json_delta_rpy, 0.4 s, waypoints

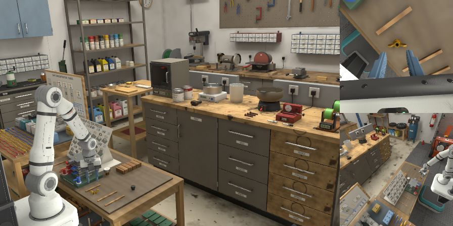R 364 79 101, -1 0 -100, 87 -49 -1, 38. Base. Camera -426 -1359 954, 68 68 -29, 70 -72 -5

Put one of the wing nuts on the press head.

{"arm": {"position": {"x": 0.2, "y": -3.4, "z": -13.1}, "rotation": {"roll": -0.4, "pitch": -0.1, "yaw": -2.7}}, "base": {"forward": 0.1, "left": 0.0, "turn_left": 0.0}}
